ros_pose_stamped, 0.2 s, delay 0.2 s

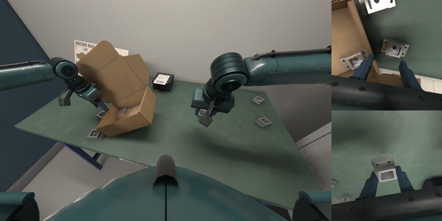R 395 -144 139, 33 -7 -94, 23 97 1, 39. L 494 312 77, 14 -12 -98, 49 87 -4, 58. Base. Head 0 46. Camera 110 0 446, 70 0 -72, 0 -100 0
right_pose: {position: {x: 0.3949, y: -0.1437, z: 0.1389}, orientation: {x: 0.116, y: 0.978, z: -0.017, w: 0.170}}
right_gripper: {position: 0.0393}
left_pose: {position: {x: 0.4936, y: 0.3116, z: 0.0765}, orientation: {x: 0.251, y: 0.963, z: -0.042, w: 0.085}}
left_gripper: {position: 0.0580}
base: {forward: 0.0000, left: 0.0000, turn_left: 0.000}
head: {pan: 0.001, tilt: 0.798}

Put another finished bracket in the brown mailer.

right_pose: {position: {x: 0.3952, y: -0.1433, z: 0.1388}, orientation: {x: 0.116, y: 0.978, z: -0.017, w: 0.171}}
right_gripper: {position: 0.0300}
left_pose: {position: {x: 0.4935, y: 0.3027, z: 0.0782}, orientation: {x: 0.251, y: 0.963, z: -0.040, w: 0.085}}
